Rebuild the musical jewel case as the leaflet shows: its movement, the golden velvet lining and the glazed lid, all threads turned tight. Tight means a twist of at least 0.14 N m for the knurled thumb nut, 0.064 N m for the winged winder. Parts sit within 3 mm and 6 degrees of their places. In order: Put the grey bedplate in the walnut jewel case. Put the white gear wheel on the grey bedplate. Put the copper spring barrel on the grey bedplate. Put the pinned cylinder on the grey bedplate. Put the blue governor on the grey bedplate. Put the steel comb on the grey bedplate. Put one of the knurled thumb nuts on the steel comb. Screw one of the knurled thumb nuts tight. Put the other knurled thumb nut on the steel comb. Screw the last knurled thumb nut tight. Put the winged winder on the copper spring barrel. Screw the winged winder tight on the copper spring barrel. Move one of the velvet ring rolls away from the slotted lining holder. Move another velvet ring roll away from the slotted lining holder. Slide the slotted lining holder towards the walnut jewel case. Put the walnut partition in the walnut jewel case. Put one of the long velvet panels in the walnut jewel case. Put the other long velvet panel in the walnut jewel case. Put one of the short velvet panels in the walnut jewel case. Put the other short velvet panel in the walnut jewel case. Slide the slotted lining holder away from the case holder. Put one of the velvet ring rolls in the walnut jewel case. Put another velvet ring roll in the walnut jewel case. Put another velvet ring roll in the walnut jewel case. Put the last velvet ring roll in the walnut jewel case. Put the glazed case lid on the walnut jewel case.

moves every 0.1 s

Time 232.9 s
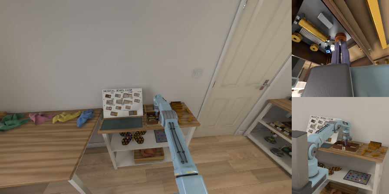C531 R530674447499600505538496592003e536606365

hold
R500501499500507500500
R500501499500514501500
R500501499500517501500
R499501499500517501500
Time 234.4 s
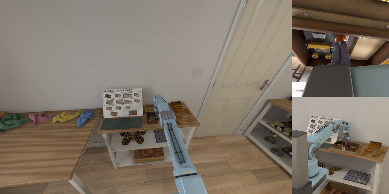C531 R530674448499600505590499544003e535607365

R499501499500506500500
R499501499500506501500
R499501499500506501500
R499501499500507500500
R499501499500510500500
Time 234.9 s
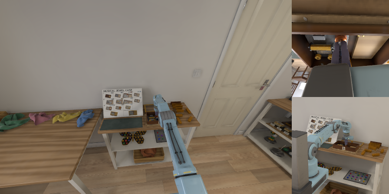C531 R530674448499600505594499533003e534607365

R499501499500514501500
R499501499500516501500
R499501499500517501500
R499501499500517501500
R499501499500517501500
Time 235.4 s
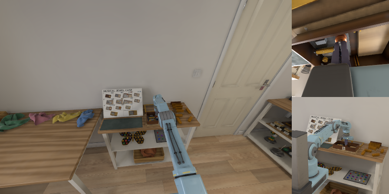C531 R530674448500600505600500504003e534607365

R499500499500517501500
R499500499500516501500
R499500499500516502500
R499500499500517502500
R499500499500517501500
